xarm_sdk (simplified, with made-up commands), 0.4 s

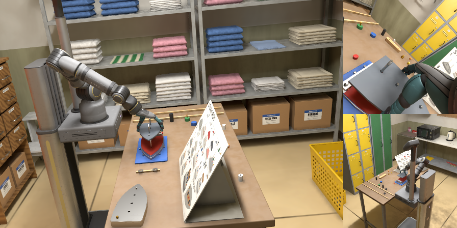R 363 -213 103, -1 6 -100, 100 -1 -1, 81, tips 13 -17 99, 18 94 101, 4 92 104. Base. Camera 504 -1649 728, -2 93 -36, 100 -1 -9
arm.set_servo_cartesian([362.8, -212.7, 103.4, -179.7, -3.4, 89.4])
arm.set_gripper_position(850)
arm.move_thumb(12.7, -16.9, 99.4)
arm.move_index(17.6, 94.5, 101.4)
arm.move_middle(3.9, 92.3, 104.0)
base.move(0.0, 0.0, 0.0)

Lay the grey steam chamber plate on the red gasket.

arm.set_servo_cartesian([362.3, -212.9, 57.6, -179.7, -3.3, 89.4])
arm.move_thumb(11.9, -11.5, 100.9)
arm.move_index(16.9, 87.3, 104.0)
arm.move_middle(3.6, 86.9, 104.9)
base.move(0.3, -0.1, 0.0)
